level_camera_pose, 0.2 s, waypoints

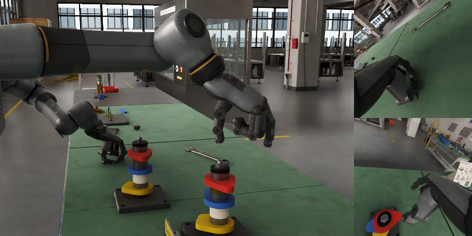R 123 176 678, 5 97 25, 93 4 -37, 48, tips 17 2 123, 27 90 125, 6 43 75, -13 40 67. L -226 416 1269, 0 100 0, -62 0 -78, 5, tips 17 -31 107, 25 -61 108, 6 -44 64, -13 -41 57. Base. Camera 415, 0 20 98, 100 0 0
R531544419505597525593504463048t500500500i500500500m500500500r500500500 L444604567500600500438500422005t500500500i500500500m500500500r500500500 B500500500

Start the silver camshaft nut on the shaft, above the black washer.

Ri501500500 L444604567500600500438500422000t501492497i499509496m500499499
